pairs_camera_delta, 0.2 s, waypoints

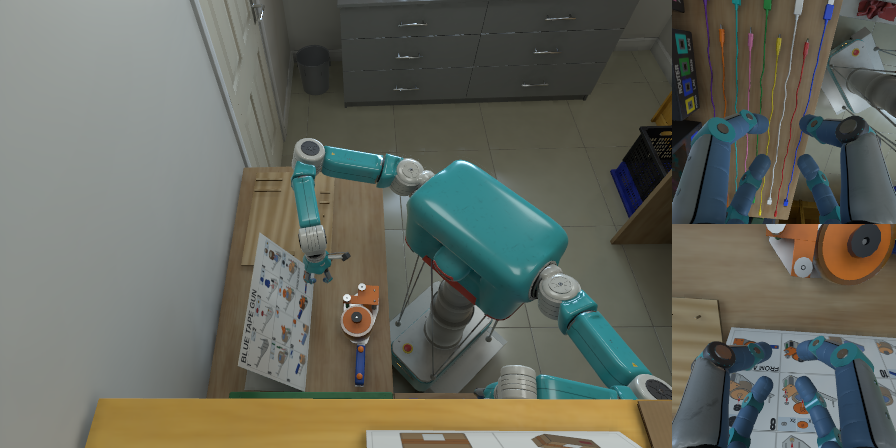R -52 158 1431, 6 55 83, -69 63 -36, 33, tips 0 -23 123, 24 0 123, 0 24 123, -23 0 123. L 378 444 1099, 5 55 83, -79 -49 37, 40, tips 0 27 123, 27 0 123, 0 -27 123, -27 0 123. Camera 1476, -5 -55 -83

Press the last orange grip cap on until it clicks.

R: position x=-28 y=-39 z=+2 rotation rx=+0.1 ry=-0.4 rz=-0.1 grip=-1 thumb thumb_x=+0 thumb_y=+0 thumb_z=+0 index index_x=+0 index_y=+0 index_z=+0 middle middle_x=+0 middle_y=+0 middle_z=-1 ring ring_x=+0 ring_y=+0 ring_z=+0 | L: position x=+0 y=+1 z=+0 rotation rx=-0.1 ry=-0.4 rz=-0.6 grip=-1 thumb thumb_x=+0 thumb_y=+0 thumb_z=+0 index index_x=+0 index_y=+0 index_z=+0 middle middle_x=+0 middle_y=+1 middle_z=-1 ring ring_x=+1 ring_y=+0 ring_z=+0
